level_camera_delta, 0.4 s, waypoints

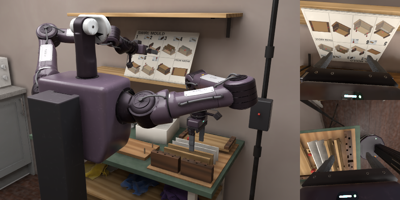R 200 550 1120, -1 100 0, -51 0 -86, 100. L -20 214 1540, 53 25 81, -84 -1 55, 110. Base. Camera 1588, 0 30 95, 100 0 0

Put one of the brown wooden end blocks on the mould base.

R504521500500500500475 L466568469486528517500
